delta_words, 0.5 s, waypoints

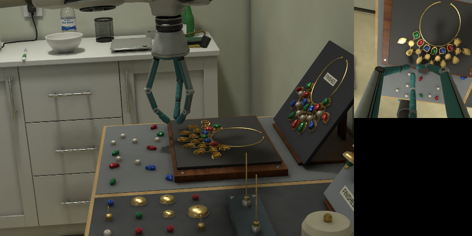R -25 429 1272, 1 100 0, -30 0 -95, 20, tips 0 -16 199, 14 8 200, -14 8 200. Base. Camera 489, -1 32 95, 100 4 0

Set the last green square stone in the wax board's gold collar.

R left 36 down 26 away 43 cw 8 close 1t500500500i500500500m501499500 B500500500
